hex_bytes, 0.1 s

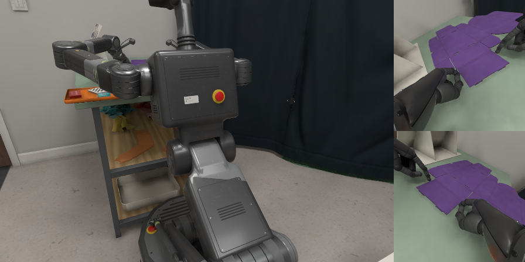R -171 323 1415, -24 95 -19, -57 2 82, 0, tips 33 78 95, 29 110 122, 6 40 64, -10 38 59, -22 38 55. L -374 319 1349, 30 95 0, 18 -6 -98, 0, tips 33 -78 94, 28 -109 122, 5 -40 64, -10 -38 59, -22 -38 55. Base. Camera 1148, 1 44 90, 100 -2 0

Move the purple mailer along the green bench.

7DF76B7F480F7F37D5FFF80080080080080080080080080080080080080080080084688E81F7DF7EC84DFFF800800800800800800800800800800800800800800800800800800
